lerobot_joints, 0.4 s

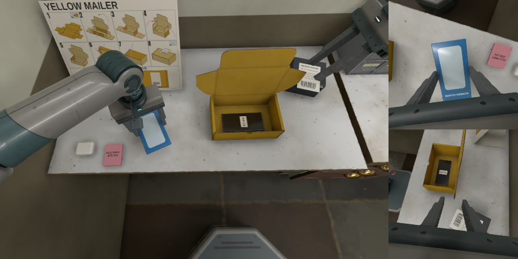R joints 88 29 -81 63 110 -84 -57, 749 -141 197, -6 47 -88, 100 2 -5, 47. L joints 91 52 -102 95 90 -79 -113, 630 360 75, 0 0 -100, -41 91 0, 83. Torso joints 684. Base. Camera 383 211 636, 38 1 -92, -1 -100 -1
{"right_j1.pos": 88.1, "right_j2.pos": 29.1, "right_j3.pos": -80.7, "right_j4.pos": 62.9, "right_j5.pos": 109.8, "right_j6.pos": -83.7, "right_j7.pos": -57.2, "right_grip.pos": 37, "left_j1.pos": 91.4, "left_j2.pos": 52.1, "left_j3.pos": -101.8, "left_j4.pos": 94.5, "left_j5.pos": 89.8, "left_j6.pos": -79.3, "left_j7.pos": -113.3, "left_grip.pos": 65, "t1.pos": 684.4, "forward.pos": 0.0, "left.pos": 0.0, "turn_left.pos": 0.0}

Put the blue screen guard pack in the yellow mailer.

{"right_j1.pos": 88.2, "right_j2.pos": 29.1, "right_j3.pos": -80.7, "right_j4.pos": 62.9, "right_j5.pos": 109.8, "right_j6.pos": -83.7, "right_j7.pos": -57.2, "right_grip.pos": 37, "left_j1.pos": 91.6, "left_j2.pos": 48.5, "left_j3.pos": -100.5, "left_j4.pos": 94.2, "left_j5.pos": 90.3, "left_j6.pos": -80.7, "left_j7.pos": -89.7, "left_grip.pos": 57, "t1.pos": 684.4, "forward.pos": 0.2, "left.pos": 0.0, "turn_left.pos": 0.0}
